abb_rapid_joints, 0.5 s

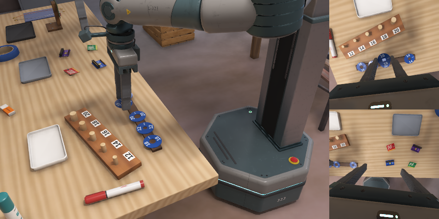R joints 94 12 -84 63 -90 98 -129, 736 -60 1007, 0 0 -100, 0 -100 0, 128. L joints 88 43 -95 92 83 -80 55, 680 274 881, 11 1 -99, 7 -100 0, 48. Torso joints 679. Camera 746 958 1364, -20 -76 -61, -95 30 -5
T_ROB_R: MoveAbsJ [93.6,12.3,-84.0,63.0,-90.1,97.6,-129.1], vmax, fine, tool0;
T_ROB_R: g_MoveTo 128.0;
T_ROB_L: MoveAbsJ [87.9,42.6,-95.0,92.3,83.1,-79.9,54.8], vmax, fine, tool0;
T_ROB_L: g_MoveTo 48.3;
Set_torso [679.4];

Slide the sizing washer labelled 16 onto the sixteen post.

T_ROB_R: MoveAbsJ [93.8,12.3,-83.9,63.0,-90.0,97.8,-129.1], vmax, fine, tool0;
T_ROB_L: MoveAbsJ [87.1,39.6,-95.4,74.3,80.9,-73.3,44.8], vmax, fine, tool0;
T_ROB_L: g_MoveTo 38.8;
Set_torso [676.8];
